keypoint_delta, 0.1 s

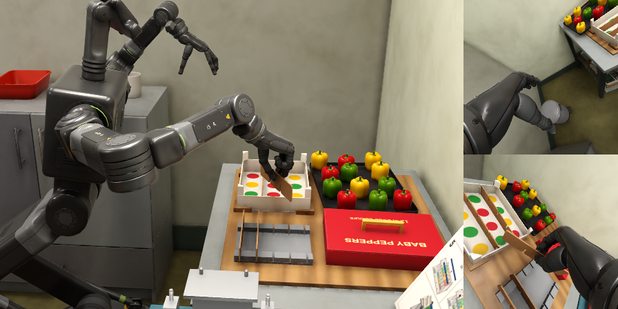R 114 567 1280, 8 100 3, 92 -8 39, 0, tips 15 40 123, 22 52 125, 7 52 123, -10 40 61, -20 36 57. L -114 467 1944, 0 100 0, -100 0 -4, 96, tips 15 12 123, 21 -106 124, 4 -106 125, -13 -107 122, -28 -104 102. Base. Camera 1517, 0 37 93, 100 -1 0

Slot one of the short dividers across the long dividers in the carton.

R503500538498500501502499512t502521491i498488495m498491495r500500500l501500500 L500500500 B500500500
